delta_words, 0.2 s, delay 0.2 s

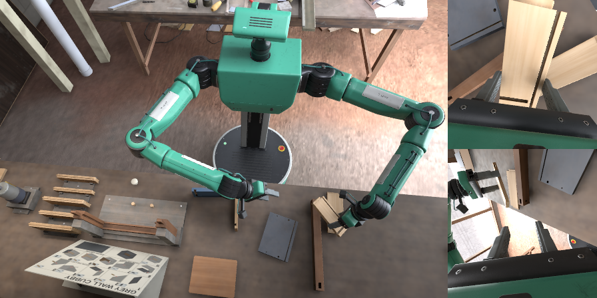R 127 1051 345, 76 65 3, -65 76 -3, 45. L 401 1170 274, -38 93 -2, 72 30 63, 69. Base. Camera 1269, -5 88 47, 100 5 0

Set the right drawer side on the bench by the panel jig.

R right 4 down 2 away 1 tipaway 0 L left 118 up 36 away 3 tipnear 10 cw 18 tipleft 10 close 10 B500500500
